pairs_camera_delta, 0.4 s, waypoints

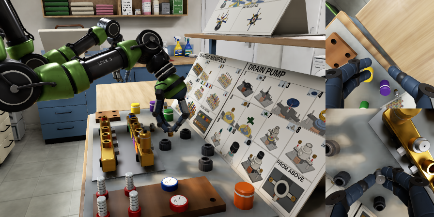R 23 51 759, 0 95 30, -95 -10 31, 8, tips 0 -15 145, 12 11 147, -12 11 147. L -185 -143 1206, 2 96 29, 52 -26 81, 28, tips 0 23 145, 12 -22 146, -12 -22 146. Base. Camera 377, -2 -95 -30

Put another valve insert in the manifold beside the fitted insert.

R: position x=-89 y=-31 z=+21 rotation rx=+0.6 ry=-2.6 rz=+2.0 grip=-8 thumb thumb_x=+0 thumb_y=+10 thumb_z=-4 index index_x=+0 index_y=-10 index_z=-4 middle middle_x=+0 middle_y=-11 middle_z=-5 | L: position x=+0 y=+0 z=+0 rotation rx=+0.1 ry=+0.0 rz=-0.1 grip=+1 thumb thumb_x=+0 thumb_y=+0 thumb_z=+0 index index_x=+0 index_y=+0 index_z=+0 middle middle_x=+0 middle_y=+0 middle_z=+0 | base forward=+0 left=+0 turn_left=+0.0
